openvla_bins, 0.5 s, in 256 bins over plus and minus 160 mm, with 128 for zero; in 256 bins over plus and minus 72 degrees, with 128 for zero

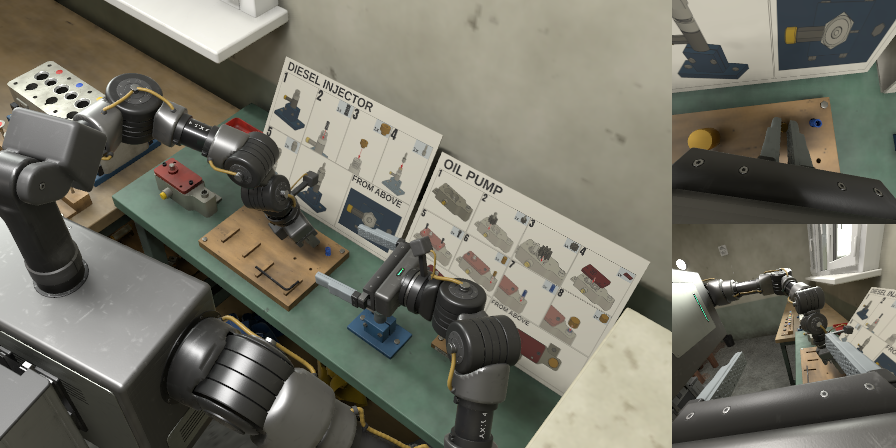R 14 51 1165, -81 -37 44, 57 -63 53, 110. L -53 31 1532, 39 44 81, 50 64 -59, 10. Camera 1191, -1 -67 -74

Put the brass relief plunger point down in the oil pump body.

128 128 128 128 128 128 255 120 88 91 128 123 122 1
